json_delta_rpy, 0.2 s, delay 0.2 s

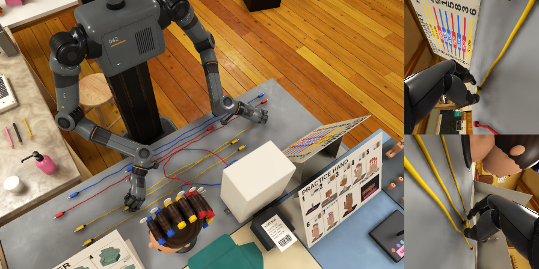R 517 -310 24, 1 -76 -65, 97 -16 20, 12, tips 17 27 124, 25 66 125, 6 44 74, -13 40 67. L 480 424 25, -7 76 -65, -94 -26 -21, 12, tips 17 -26 124, 25 -66 125, 6 -44 75, -13 -40 66. Camera 1031 -274 1196, -45 29 -84, 56 83 -1

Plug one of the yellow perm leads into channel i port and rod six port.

{"right": {"grip": 0.12}, "left": {"position": {"x": 0.1, "y": -0.3, "z": -0.3}}}
